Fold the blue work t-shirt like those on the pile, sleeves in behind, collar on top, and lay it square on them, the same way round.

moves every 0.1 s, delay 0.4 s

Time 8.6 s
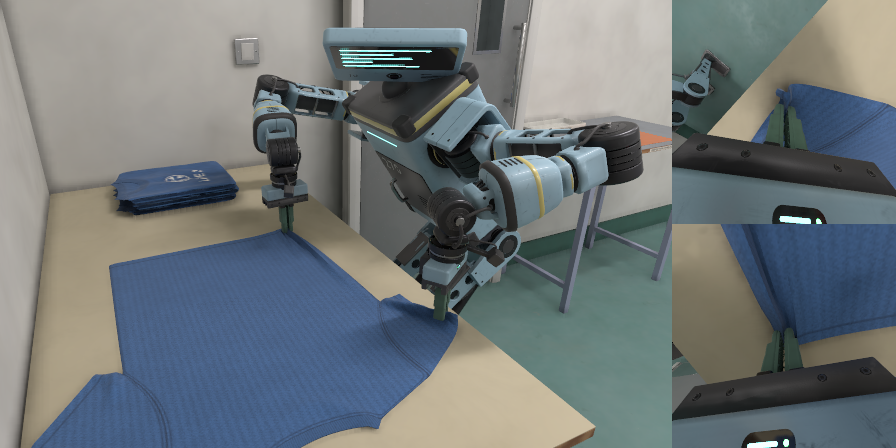C524 R465638550502600501410502457004e451562622 L548635446500600500447500415004e620561462

R492493496502500496500 L489479496502507498500
R492494496502500496500 L488480495502507498500
R491494496502500496500 L487481494502507498500
R490494495502500496500 L487483494502507498500
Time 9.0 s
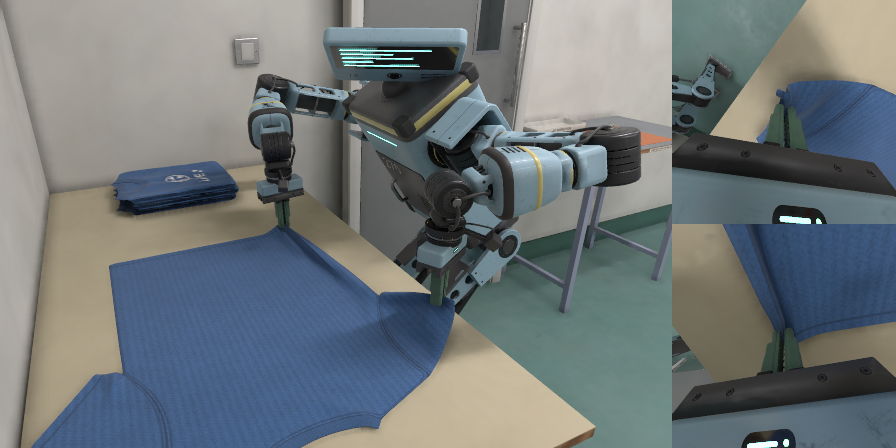C524 R463635549504600502410505457004e451561622 L546627446500600500441500419004e619563461

R490495495502500496500 L486484494502506498500
R491497496502500497500 L487486494502505498500
R492498496502500497500 L488488494501505498500
R493498497501500497500 L489491495501504499500
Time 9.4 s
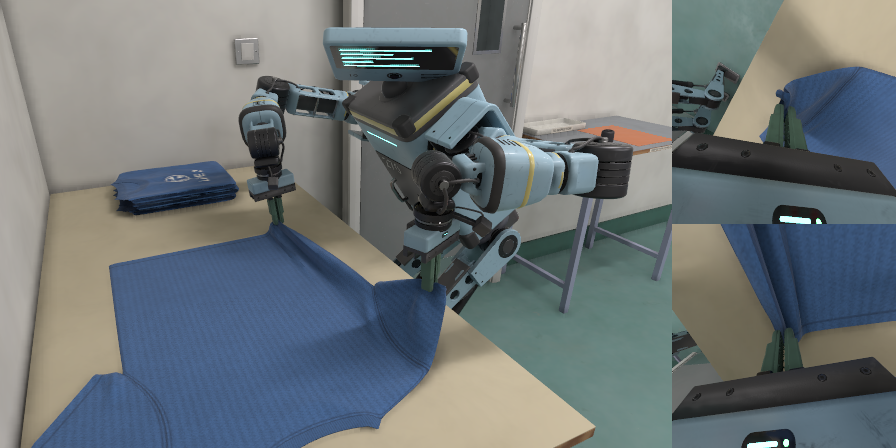C524 R459631547511599505411513457004e452562620 L540617444504600504432505427004e613568457

R494499497501500498500 L491493497501503499500
L495496498
hold
hold
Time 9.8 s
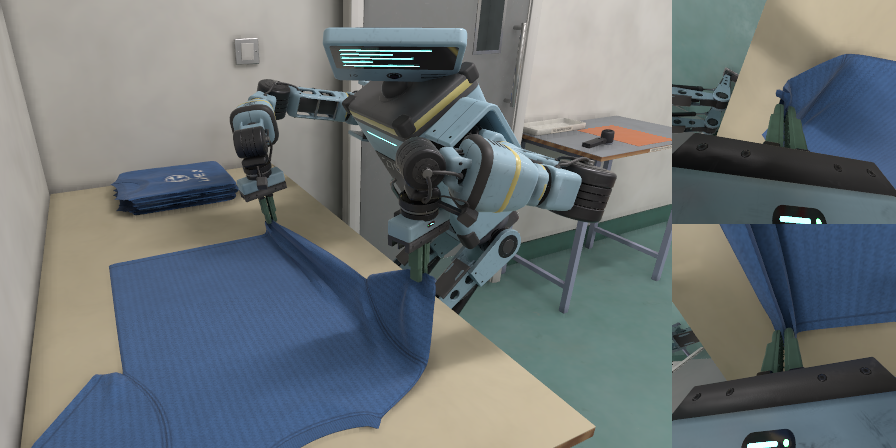C524 R455629545517598508411519458004e453564617 L535610441507600506426509433004e604576452

hold
hold
hold
hold
